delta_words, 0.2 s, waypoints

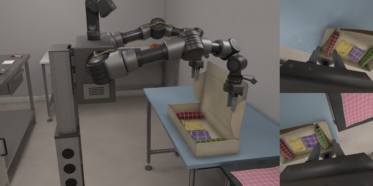R 435 516 1240, -2 100 0, 5 0 -100, 39. L 351 515 1723, -2 100 0, 29 1 -96, 41. Base. Camera 776, 0 34 94, 100 1 0

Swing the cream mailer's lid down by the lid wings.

R right 0 tipaway 0 close 3 L right 0 tipaway 0 close 3 B500500500
